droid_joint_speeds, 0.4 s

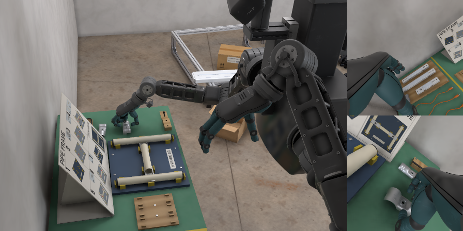R joints -5 36 18 91 44 -60 -15, 489 -538 769, 0 -1 -100, 100 -2 0, 26, tips 16 19 107, 16 76 108, 6 44 75, -10 40 66. L joints 120 71 -56 135 108 -110 66, 293 246 1296, 0 0 -100, -100 0 0, 96, tips 15 12 123, 21 -106 124, 4 -106 125, -13 -107 122. Torso joints 338. Base. Camera 544 908 1848, -15 -80 -58, -99 17 2

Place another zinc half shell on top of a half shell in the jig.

[0.01, -0.01, -0.02, -0.06, 0.00, 0.05, -0.03, 0.73, 0.000, 0.000, 0.000, 0.000, 0.000, 0.000, 0.000, 0.000, 0.000, 0.000, 0.000, 0.000, 0.00, 0.00, 0.00, 0.00, 0.00, 0.00, 0.00, 0.00, 0.000, 0.000, 0.000, 0.000, 0.000, 0.000, 0.000, 0.000, 0.000, 0.000, 0.000, 0.000, 0.000, 0.000, 0.000, 0.000]
